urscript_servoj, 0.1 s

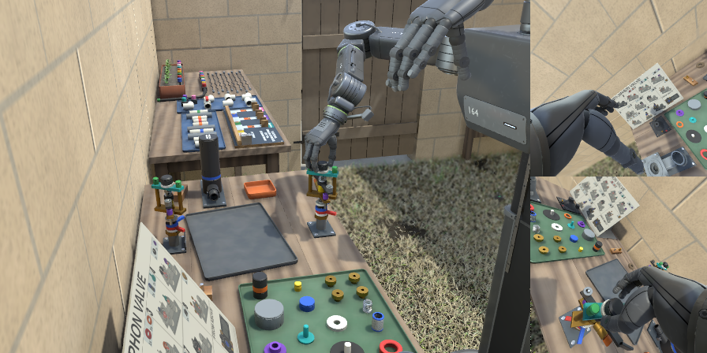R joints 99 69 -116 132 47 -51 61, 445 -207 1044, 0 0 -100, 95 32 0, 39, tips 16 12 104, 20 64 105, 5 64 105, -8 34 55, -18 33 50. L joints 153 52 -131 85 108 -72 24, 542 340 1389, 0 0 -100, -100 0 0, 81, tips 13 10 103, 18 -89 104, 3 -90 105, -11 -90 102, -24 -88 86. Torso joints 836. Base. Camera 905 848 1522, -26 -88 -40, -96 29 -3
servoj([1.7198, 1.2053, -2.0267, 2.3012, 0.8167, -0.8960, 1.0594]) # right
rq_move(132) # right
set_thumb([0.016, 0.012, 0.104]) # right
set_index([0.020, 0.064, 0.105]) # right
set_middle([0.005, 0.064, 0.105]) # right
set_ring([-0.008, 0.034, 0.055]) # right
set_little([-0.018, 0.033, 0.050]) # right
servoj([2.6671, 0.9120, -2.2887, 1.4757, 1.8884, -1.2609, 0.4144]) # left
rq_move(0) # left
set_thumb([0.013, 0.010, 0.103]) # left
set_index([0.018, -0.089, 0.104]) # left
set_middle([0.003, -0.090, 0.105]) # left
set_ring([-0.011, -0.090, 0.102]) # left
set_little([-0.024, -0.088, 0.086]) # left
set_torso([0.836])
set_base([0.000, 0.000, 0.0000])

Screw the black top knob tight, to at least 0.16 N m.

servoj([1.7431, 1.2146, -2.0161, 2.3129, 0.8514, -0.9119, 1.0416]) # right
rq_move(140) # right
set_thumb([0.013, 0.015, 0.104]) # right
set_little([-0.017, 0.033, 0.049]) # right
servoj([2.6696, 0.9144, -2.2890, 1.4779, 1.8876, -1.2617, 0.4146]) # left
